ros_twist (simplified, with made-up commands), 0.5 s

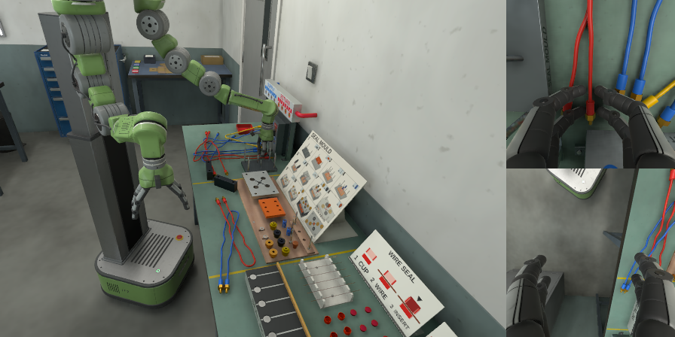R 405 -421 187, 0 0 -100, 82 57 0, 126, tips 18 -74 147, 18 74 147, -18 74 147, -18 -74 147. L 577 329 15, -3 -1 -100, -51 86 0, 11, tips 18 13 146, 18 -15 146, -18 -15 146, -18 18 146. Base. Camera 801 -1021 756, -17 83 -52, 97 24 6

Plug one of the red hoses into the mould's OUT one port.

right_twist: {linear: {x: 0.000, y: 0.000, z: 0.000}, angular: {x: 0.00, y: 0.00, z: 0.00}}
right_gripper: {position: 0.126}
right_thumb: {thumb_x: 0.000, thumb_y: 0.000, thumb_z: 0.000}
right_index: {index_x: 0.000, index_y: 0.000, index_z: 0.000}
right_middle: {middle_x: 0.000, middle_y: 0.000, middle_z: 0.000}
right_ring: {ring_x: 0.000, ring_y: 0.000, ring_z: 0.000}
left_twist: {linear: {x: 0.001, y: 0.000, z: 0.000}, angular: {x: 0.00, y: 0.00, z: 0.00}}
left_gripper: {position: 0.000}
left_thumb: {thumb_x: 0.000, thumb_y: -0.012, thumb_z: 0.000}
left_index: {index_x: 0.000, index_y: 0.010, index_z: 0.000}
left_middle: {middle_x: 0.000, middle_y: -0.003, middle_z: 0.001}
left_ring: {ring_x: 0.000, ring_y: -0.005, ring_z: 0.000}
cmd_vel: {linear: {x: 0.000, y: 0.000}, angular: {z: 0.000}}
